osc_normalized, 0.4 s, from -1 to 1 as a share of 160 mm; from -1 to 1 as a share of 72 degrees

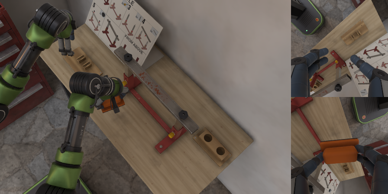R 519 56 278, 4 10 -99, -95 30 0, 63, tips 0 -39 145, 12 42 146, -12 42 146. L 524 304 352, 0 0 -100, 71 71 0, 49, tips 0 34 145, 12 -33 146, -12 -33 147. Base. Camera 299 -334 1270, 30 29 -91, 76 -65 4

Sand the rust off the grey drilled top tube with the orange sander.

[0.269, 0.040, 0.254, 0.000, 0.005, -0.233, 0.23, 0.000, 0.000, 0.000, 0.000, 0.000, 0.000, 0.000, 0.000, 0.000, 0.000, 0.000, 0.000, 0.000, 0.000, 0.000, 0.21, 0.000, 0.000, 0.000, 0.000, 0.000, 0.000, 0.000, 0.000, 0.000, 0.000, 0.000, 0.000]
